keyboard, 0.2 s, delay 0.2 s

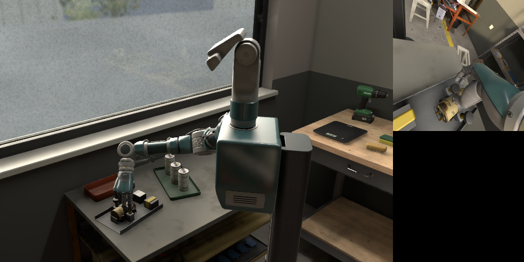R -263 900 1322, 1 100 2, -4 2 -100, 33, tips 15 23 124, 24 71 125, 6 71 125, -10 41 59, -22 41 53. Base. Camera 1800, 0 39 92, 100 -1 0

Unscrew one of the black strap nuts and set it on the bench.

> e21 little 0 0 1
